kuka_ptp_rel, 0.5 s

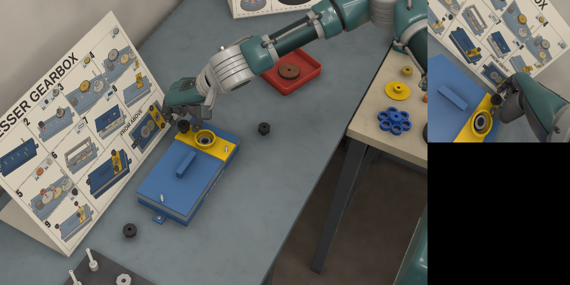R joints 100 47 -118 97 61 -44 57, 621 -167 77, -1 -1 -100, 99 16 -1, 23, tips 15 21 124, 15 73 125, 6 44 74, -10 39 65, -22 39 59. Torso joints 707. Base. Camera 171 486 1043, 30 -53 -79, -87 -50 0

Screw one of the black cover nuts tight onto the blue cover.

PTP_REL {A1 -6.18, A2 2.11, A3 8.81, A4 -10.36, A5 39.48, A6 4.07, A7 -68.58}
GRIP(23.0)
SET_torso({t1 -2.1})
